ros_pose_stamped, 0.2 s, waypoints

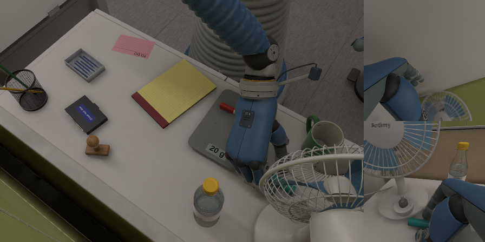R 807 -154 26, 37 38 -85, 68 -73 -3, 22, tips 27 41 198, 28 108 200, 11 70 119, -18 65 107. L 725 69 289, 64 -77 4, -76 -61 23, 154, tips 27 17 196, 37 -167 199, 7 -168 200, -22 -169 194. Camera 1070 -413 826, -50 6 -86, 17 99 -3
right_pose: {position: {x: 0.8072, y: -0.1539, z: 0.0262}, orientation: {x: -0.896, y: -0.348, z: -0.251, w: 0.116}}
right_gripper: {position: 0.0217}
right_thumb: {thumb_x: 0.0267, thumb_y: 0.0411, thumb_z: 0.1981}
right_index: {index_x: 0.0279, index_y: 0.1075, index_z: 0.2001}
right_middle: {middle_x: 0.0110, middle_y: 0.0699, middle_z: 0.1192}
right_ring: {ring_x: -0.0185, ring_y: 0.0646, ring_z: 0.1069}
left_pose: {position: {x: 0.7250, y: 0.0689, z: 0.2885}, orientation: {x: 0.656, y: -0.221, z: 0.613, w: 0.381}}
left_gripper: {position: 0.1536}
left_thumb: {thumb_x: 0.0265, thumb_y: 0.0173, thumb_z: 0.1964}
left_index: {index_x: 0.0371, index_y: -0.1670, index_z: 0.1985}
left_middle: {middle_x: 0.0070, middle_y: -0.1676, middle_z: 0.1996}
left_ring: {ring_x: -0.0220, ring_y: -0.1686, ring_z: 0.1936}

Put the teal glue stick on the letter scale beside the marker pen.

right_pose: {position: {x: 0.8072, y: -0.1534, z: 0.0241}, orientation: {x: -0.894, y: -0.350, z: -0.251, w: 0.122}}
right_gripper: {position: 0.0057}
right_thumb: {thumb_x: 0.0257, thumb_y: 0.0531, thumb_z: 0.1981}
right_index: {index_x: 0.0289, index_y: 0.0945, index_z: 0.2001}
right_middle: {middle_x: 0.0109, middle_y: 0.0695, middle_z: 0.1187}
right_ring: {ring_x: -0.0182, ring_y: 0.0646, ring_z: 0.1056}
left_pose: {position: {x: 0.7252, y: 0.0687, z: 0.2883}, orientation: {x: 0.655, y: -0.221, z: 0.613, w: 0.381}}
left_thumb: {thumb_x: 0.0264, thumb_y: 0.0173, thumb_z: 0.1964}
left_ring: {ring_x: -0.0221, ring_y: -0.1686, ring_z: 0.1936}
